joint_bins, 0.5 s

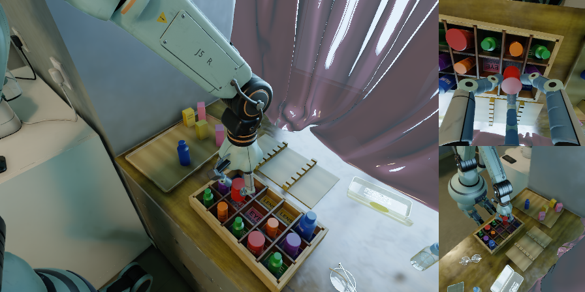R joints 18 16 111 6 42 -82, 407 -135 106, 0 1 -100, 50 87 0, 32, tips 0 -25 146, 21 12 146, -20 11 146. Torso joints 149. Base. Camera 102 -340 573, 55 48 -68, 64 -77 -3

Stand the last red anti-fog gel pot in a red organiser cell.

128 132 128 128 124 128 31 128 128 128 128 128 128 128 128 128 128 128 128 128
